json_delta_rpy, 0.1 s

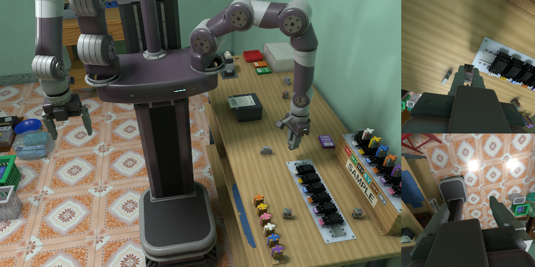R 306 -278 324, 0 0 -100, 0 -100 0, 94. L 240 488 86, -1 0 -100, 98 20 -1, 20. Base. Camera 1158 10 985, -75 10 -65, 15 99 -3

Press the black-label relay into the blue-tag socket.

{"left": {"position": {"x": 10.3, "y": 1.8, "z": 1.6}, "rotation": {"roll": 0.2, "pitch": -0.3, "yaw": -0.7}, "grip": 0.00}}
